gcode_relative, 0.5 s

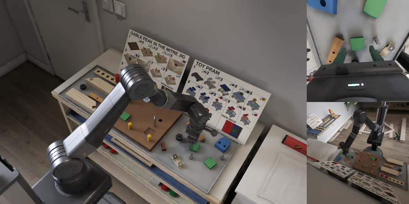R 552 -325 54, 0 0 -100, -98 -20 0, 72. Base. Camera -173 -611 1226, 53 39 -75, 59 -80 0

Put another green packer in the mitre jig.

G91 G1 X-0.1 Y1.6 Z-11.3 A0.0 B0.0 C0.3 S71.7
